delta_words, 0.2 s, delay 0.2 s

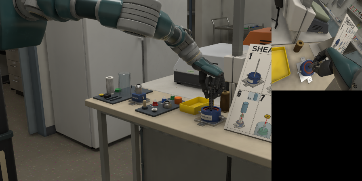R 246 365 1195, 1 100 1, 99 -1 -11, 9, tips 15 35 125, 23 62 126, 6 57 125, -10 43 56, -22 42 51. Base. Camera 462, -1 27 96, 100 4 0

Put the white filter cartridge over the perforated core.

R left 10 up 76 away 9 ccw 2 open 29t500483500i500515500m500518501r500499505l501498505 B500500500
